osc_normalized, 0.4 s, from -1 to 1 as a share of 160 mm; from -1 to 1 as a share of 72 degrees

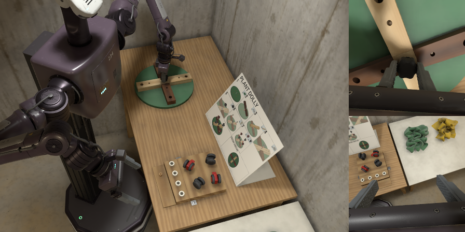R 391 -312 445, 60 24 -76, 41 -91 3, 110. L 161 470 72, 0 0 -100, 21 -98 0, 35. Base. Camera 650 -731 1393, -21 58 -79, 93 37 3

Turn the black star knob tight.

[0.000, 0.000, 0.000, 0.000, 0.000, 0.000, -1.00, -0.003, 0.000, -0.001, 0.002, -0.001, -0.698, 1.00, 0.000, 0.000, 0.000]
